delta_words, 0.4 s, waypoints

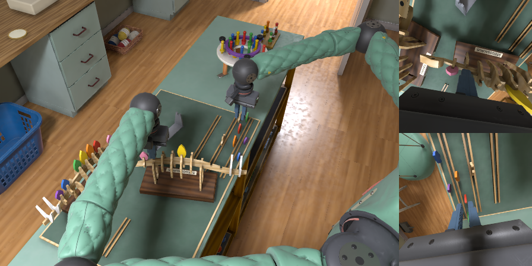R 156 951 970, 0 100 -1, -91 1 42, 14. L -152 898 735, 0 100 0, 99 0 -14, 0. Camera 1069, 0 73 68, 100 0 0

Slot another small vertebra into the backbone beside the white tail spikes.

R right 14 down 36 away 73 tipaway 1 cw 4 L down 1
